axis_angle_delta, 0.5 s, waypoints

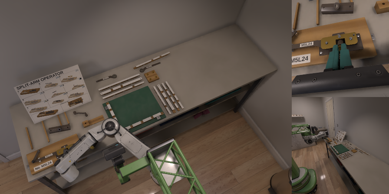R 738 444 921, 76 0 -65, 0 -100 0, 7. Base. Camera 117 259 2460, 44 -25 -86, -44 -89 4

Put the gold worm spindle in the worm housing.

position: 1.4 0.0 -1.2; rotation: 0.08 0.53 0.84 0.1; gripper: 0.0
base: 0.0 0.0 0.0
